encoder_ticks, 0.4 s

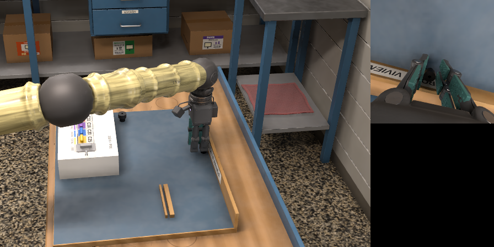R joints 106 26 54 60 -62 -74 -137, 971 -246 55, 0 -1 -100, 30 96 -1, 28. Torso joints 604. Camera 259 -1454 1050, 40 73 -55, 89 -46 4
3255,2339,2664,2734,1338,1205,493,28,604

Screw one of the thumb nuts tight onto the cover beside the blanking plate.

3257,2339,2664,2734,1339,1203,492,16,605
